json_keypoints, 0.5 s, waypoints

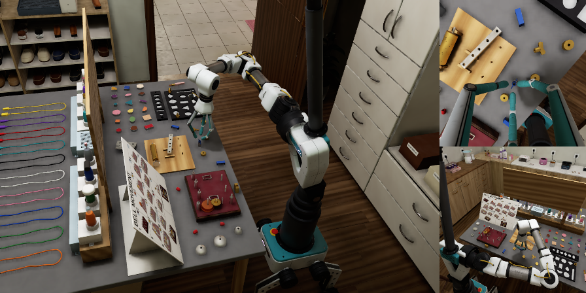R 428 -335 66, 11 1 -99, -99 -7 -11, 24, tips 0 -18 199, 16 10 199, -16 9 199. Base. Camera 757 982 1228, -23 -71 -67, -96 26 6
{"arm": {"points": [414.9, -336.2, 185.7, 449.6, -333.8, 68.8, 406.2, -336.9, 64.0], "thumb": [0.0, -17.9, 199.2], "index": [15.9, 9.5, 199.2], "middle": [-16.0, 9.2, 199.3]}, "base": [0.0, 0.0, 0.000]}

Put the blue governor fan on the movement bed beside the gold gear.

{"arm": {"points": [414.9, -336.8, 155.3, 448.1, -333.9, 38.0, 404.6, -337.7, 33.7], "thumb": [0.0, -18.1, 199.3], "index": [15.9, 9.6, 199.1], "middle": [-15.7, 9.6, 199.3]}, "base": [0.2, -0.1, 0.000]}
